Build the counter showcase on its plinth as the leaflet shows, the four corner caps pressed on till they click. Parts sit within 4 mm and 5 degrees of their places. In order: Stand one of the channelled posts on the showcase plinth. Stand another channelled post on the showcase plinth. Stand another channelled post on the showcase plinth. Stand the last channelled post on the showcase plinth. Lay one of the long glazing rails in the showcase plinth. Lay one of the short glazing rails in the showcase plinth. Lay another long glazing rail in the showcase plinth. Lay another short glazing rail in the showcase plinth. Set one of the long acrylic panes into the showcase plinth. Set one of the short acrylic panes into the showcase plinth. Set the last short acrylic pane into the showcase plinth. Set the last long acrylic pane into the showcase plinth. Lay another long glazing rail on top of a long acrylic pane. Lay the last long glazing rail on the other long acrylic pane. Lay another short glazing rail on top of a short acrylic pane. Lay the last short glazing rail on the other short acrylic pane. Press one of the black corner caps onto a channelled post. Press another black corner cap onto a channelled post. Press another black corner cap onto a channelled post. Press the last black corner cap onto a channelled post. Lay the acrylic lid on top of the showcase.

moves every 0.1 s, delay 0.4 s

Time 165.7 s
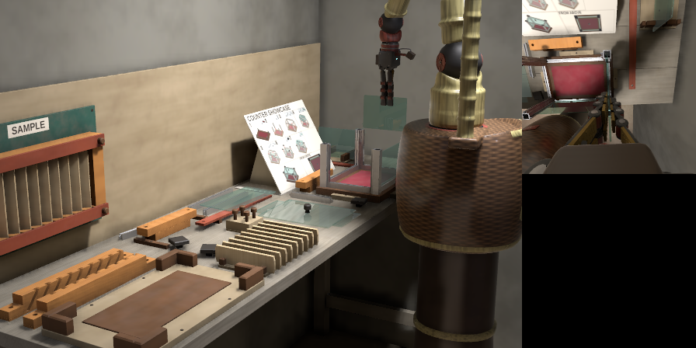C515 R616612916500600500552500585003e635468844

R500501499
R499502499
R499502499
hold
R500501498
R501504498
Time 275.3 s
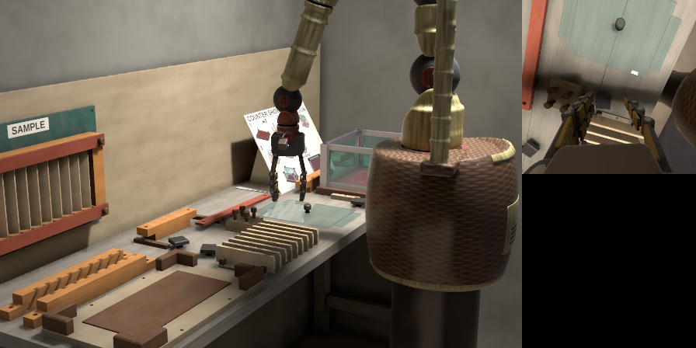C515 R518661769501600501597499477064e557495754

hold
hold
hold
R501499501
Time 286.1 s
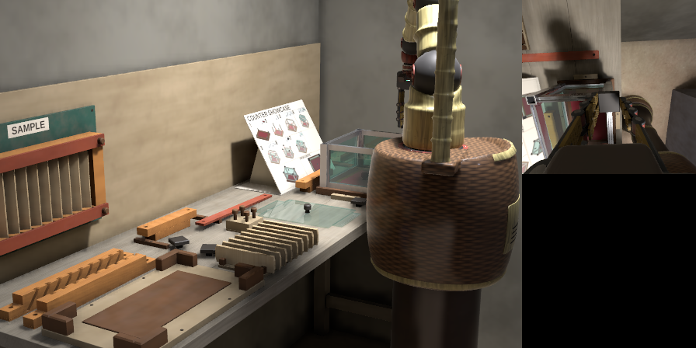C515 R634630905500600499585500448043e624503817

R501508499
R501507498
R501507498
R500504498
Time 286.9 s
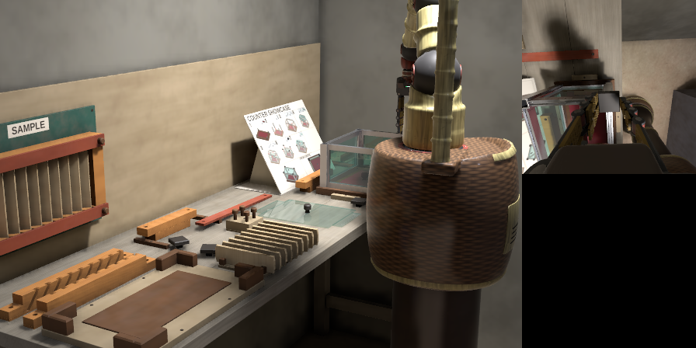C515 R634635905500600500585500448043e624506819

R500507498
R500510498
R500512498
R500512498
R500513498
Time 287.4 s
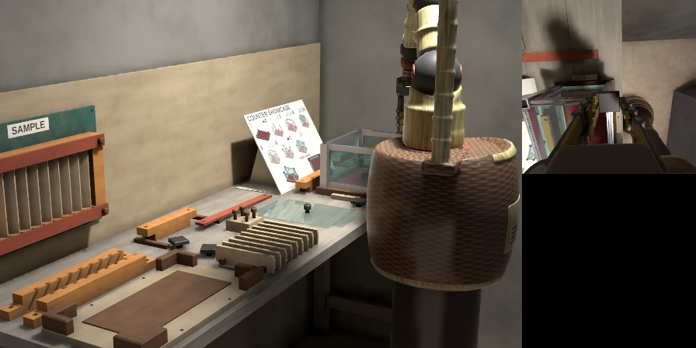C515 R634636905500600500585500448043e624506819

Re499510500
hold
hold
hold
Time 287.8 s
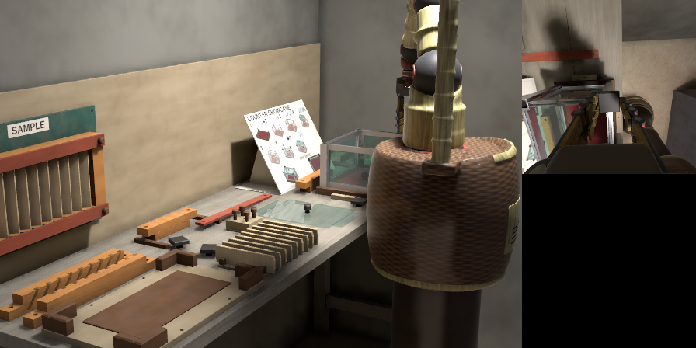C515 R634636905500600499585500448043e624507820

R500509497
R500505497
R500501497
R500498497
R500497497
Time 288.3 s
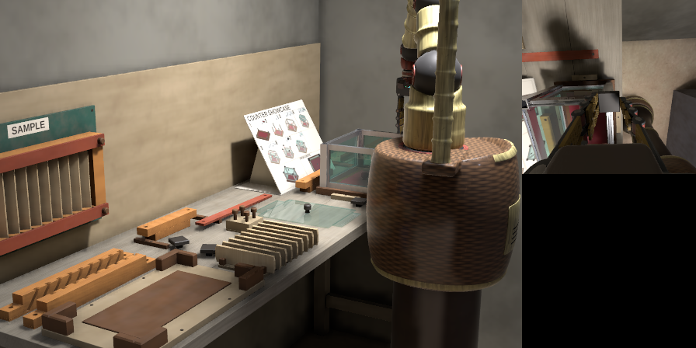C515 R634636905500600499585500448043e624508820

R500496497
hold
hold
R501496498
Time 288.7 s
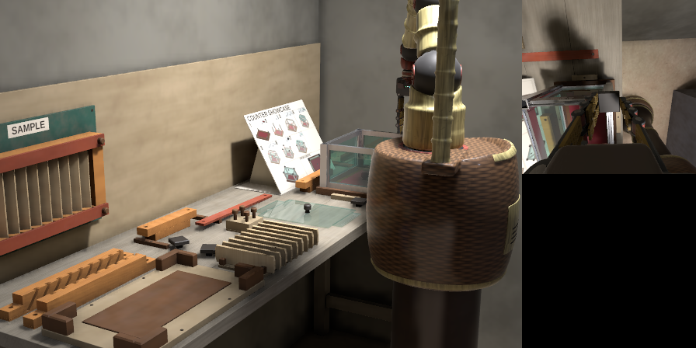C515 R634636905500600499585500448043e624506819

hold
hold
hold
R500499499
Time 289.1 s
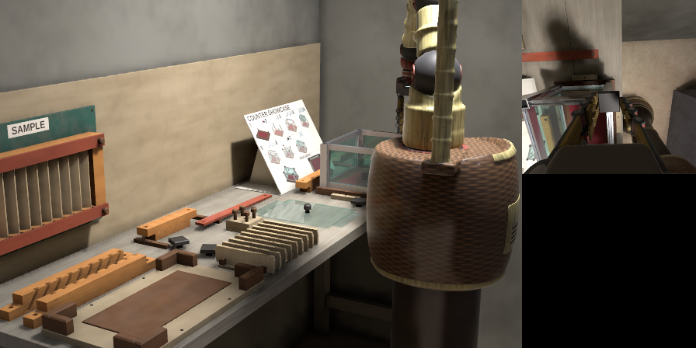C515 R634635905500600500585500448043e624506818

R500500499500500500515
hold
hold
hold
hold
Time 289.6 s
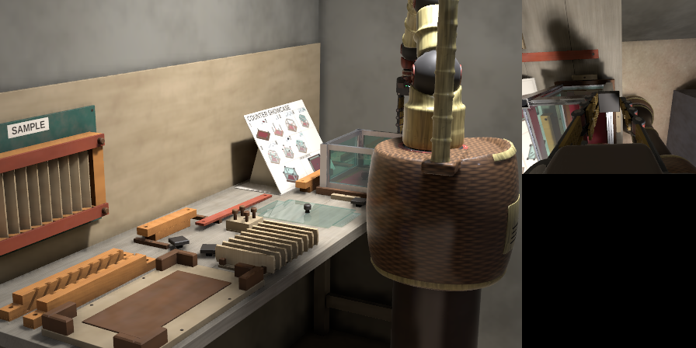C515 R634635905500600500585500448043e624506818

hold
hold
hold
hold
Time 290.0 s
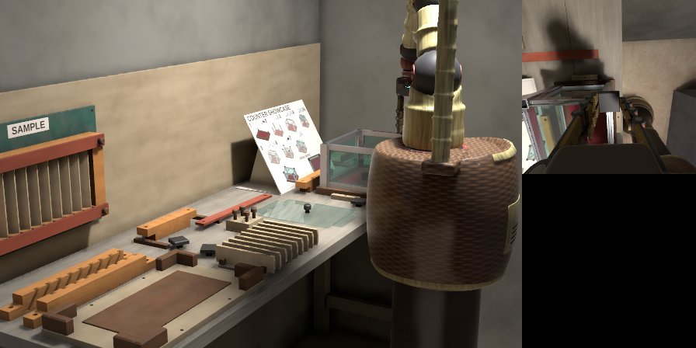C515 R634636905500600499585500448047e624506819

hold
R501492498
R500485497
R497479495
R493478491
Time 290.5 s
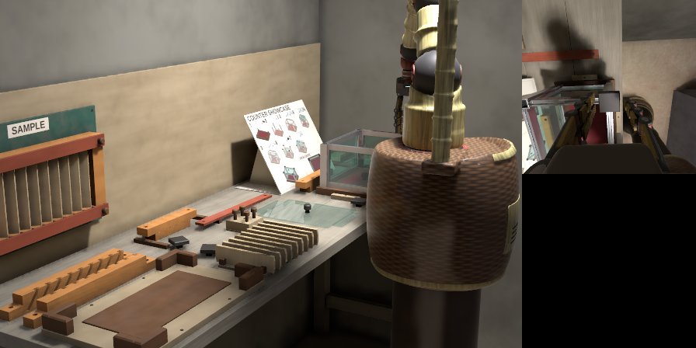C515 R634636905500600499585500448058e624506819

R485482485
R477489478
R469496471
R464499466500502500500
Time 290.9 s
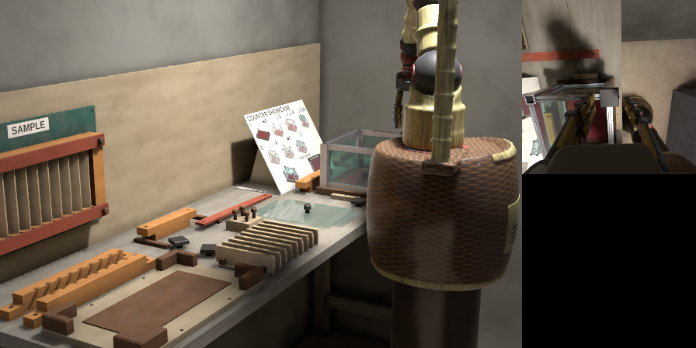C515 R632628903500600500585500447058e623502815

R460502462
R458502460500503500500
R457502460499503501500
R457502460499503501503
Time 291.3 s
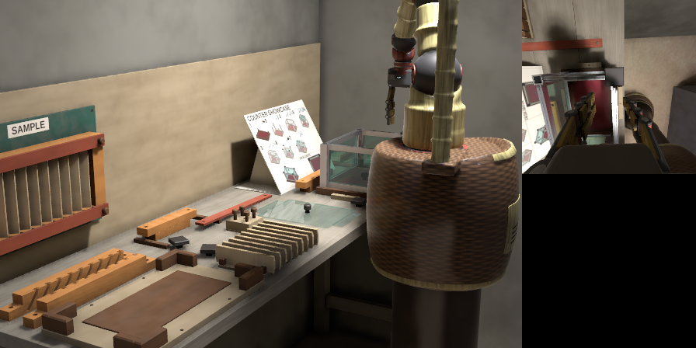C515 R621627893500600500585500447058e617494808

R457502461499503501503
R457502460499503500503
R457501460500503501503
R457502459500504501500
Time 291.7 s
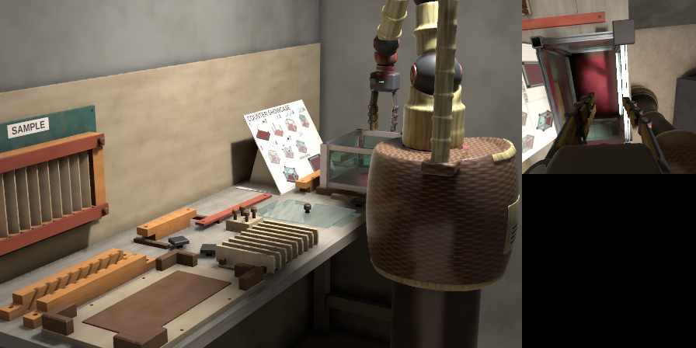C515 R603628878500600500582500443058e609489799

R457502460499504501500
R457502460499504501500
R457502461500503501500
R457502460500503501500
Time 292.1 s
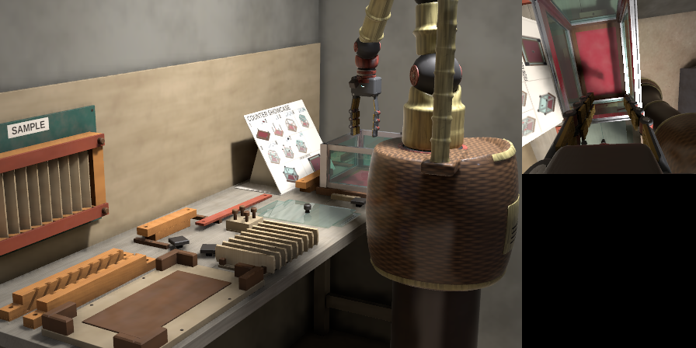C515 R582630860500600500579500439061e601484790

R457502460499504501500
R457503460499504501500
R456503461499504501500
R456503460499504501503
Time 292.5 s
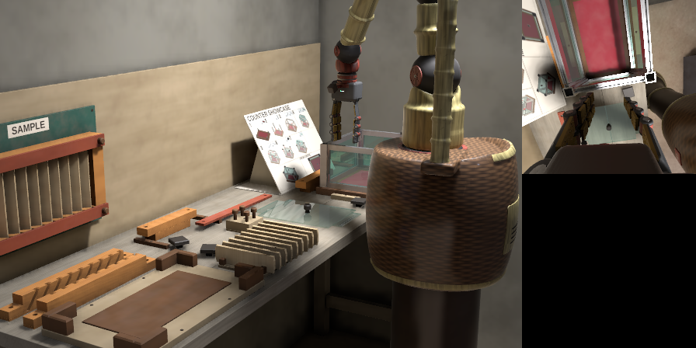C515 R567631846500600501577500436061e594482782

R456503461500504501500
R457503461500503501500
R457503460499503501500
R456504460499504501500
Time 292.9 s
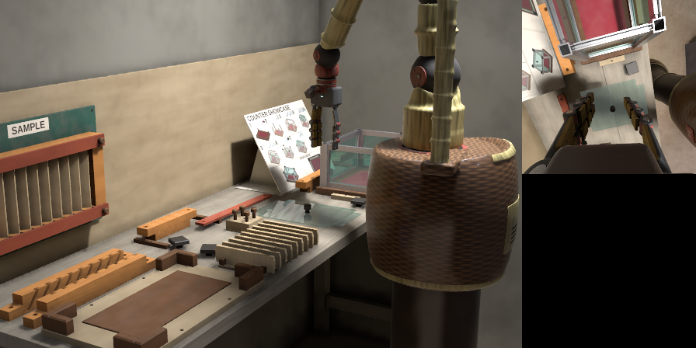C515 R546633828501600500572500431061e586481776

R456505461499504501500
R456505461499504501500
R456505462499504501500
R456505462500504501500
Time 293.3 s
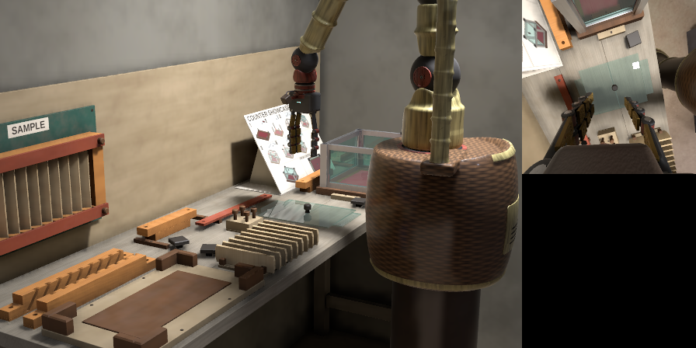C515 R528635812501600501568500427064e577482769

R457506462500504501500
R457507461499503501500
R457508461499503501500
R457508462499504501500
